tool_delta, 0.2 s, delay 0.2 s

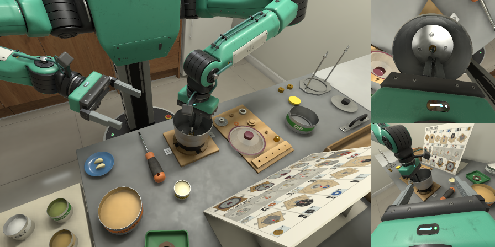R -128 368 383, 94 26 -23, -23 0 -97, 110. L 57 488 444, 0 100 0, -85 0 53, 8. Base. Camera 550, 4 74 67, 100 -6 0

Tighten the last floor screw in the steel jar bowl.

R500500500 L500500501500500500515 B500500500
